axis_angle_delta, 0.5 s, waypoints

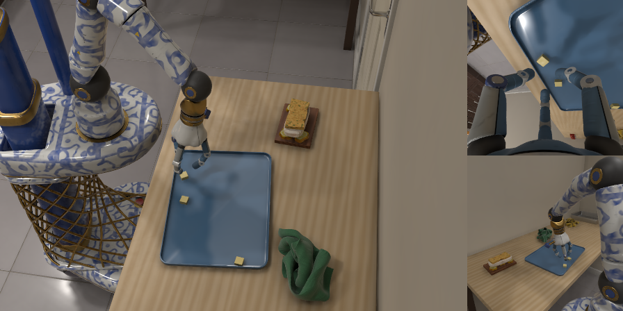R 325 -230 72, -20 -16 -97, 55 -84 3, 40, tips 0 -28 147, 24 14 147, -24 14 147. Base. Camera 466 -1212 1274, -1 64 -77, 100 -3 -3

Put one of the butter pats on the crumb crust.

position: -1.3 0.2 -3.5; rotation: -0.49 0.10 -0.87 27.0; thumb: 0.0 0.0 0.1; index: 0.0 0.0 0.0; middle: 0.0 0.0 0.0
base: 0.0 0.0 0.0
